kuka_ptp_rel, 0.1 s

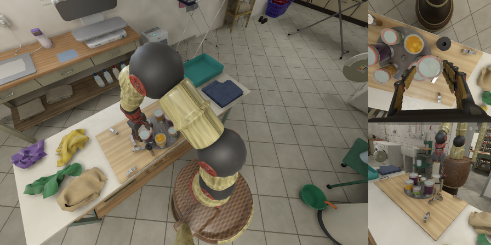R joints -13 10 34 103 1 32 -11, 508 110 203, 0 1 -100, -39 92 1, 76. Torso joints 327. Camera 33 152 1003, 42 -31 -85, -59 -80 0

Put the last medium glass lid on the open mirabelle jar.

PTP_REL {A1 1.59, A2 -0.82, A3 0.50, A4 1.22, A5 -0.02, A6 -0.89, A7 -1.57}
GRIP(65.7)
